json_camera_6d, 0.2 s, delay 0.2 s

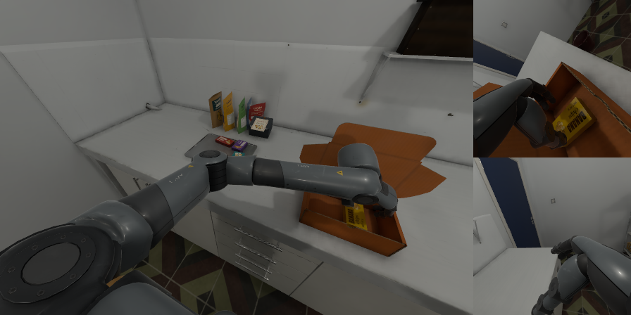R 520 177 39, 43 12 90, 86 25 -44, 96, tips 17 -13 122, 29 106 123, 6 107 125, -18 107 121. L 399 154 494, 14 52 84, -91 -27 32, 59, tips 16 -8 124, 27 -85 125, 6 -81 124, -14 -43 57. Base. Head 24 40. Camera 511, 0 -77 -64
{"right": {"position": [0.520, 0.177, 0.039], "rotation": [0.273, -0.962, -0.003, 0.863, 0.246, -0.442], "gripper": 0.096, "thumb": [0.017, -0.013, 0.122], "index": [0.029, 0.106, 0.123], "middle": [0.006, 0.107, 0.125], "ring": [-0.018, 0.107, 0.121]}, "left": {"position": [0.399, 0.154, 0.494], "rotation": [-0.394, 0.808, -0.439, -0.908, -0.269, 0.320], "gripper": 0.059, "thumb": [0.016, -0.008, 0.124], "index": [0.027, -0.085, 0.125], "middle": [0.006, -0.081, 0.124], "ring": [-0.014, -0.043, 0.057]}, "base": [0.000, 0.000, 0.000], "head": [0.425, 0.690]}

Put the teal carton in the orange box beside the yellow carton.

{"right": {"position": [0.519, 0.177, 0.039], "rotation": [0.272, -0.962, -0.003, 0.863, 0.246, -0.442], "gripper": 0.096, "thumb": [0.017, -0.013, 0.122], "index": [0.029, 0.106, 0.124], "middle": [0.006, 0.107, 0.125], "ring": [-0.018, 0.107, 0.121]}, "left": {"position": [0.352, 0.096, 0.473], "rotation": [-0.390, 0.800, -0.457, -0.912, -0.265, 0.313], "gripper": 0.090, "thumb": [0.016, 0.007, 0.124], "index": [0.029, -0.100, 0.124], "middle": [0.006, -0.100, 0.124], "ring": [-0.013, -0.041, 0.066]}, "base": [0.000, 0.000, 0.000], "head": [0.423, 0.691]}
